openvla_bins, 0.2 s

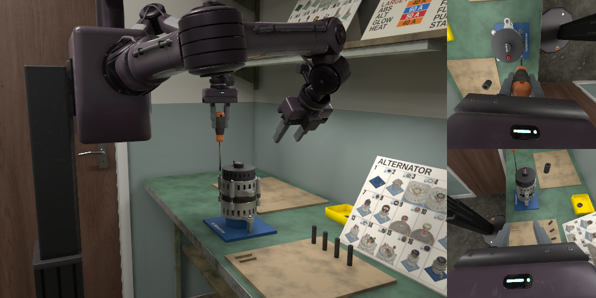R 159 -31 929, -28 59 76, 92 -7 40, 50. L -12 -83 1276, 0 99 17, -96 5 -28, 31. Base. Camera 494, 0 -99 -17

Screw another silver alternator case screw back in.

128 128 128 128 128 128 115 130 124 133 128 47 115 54 128 128 128
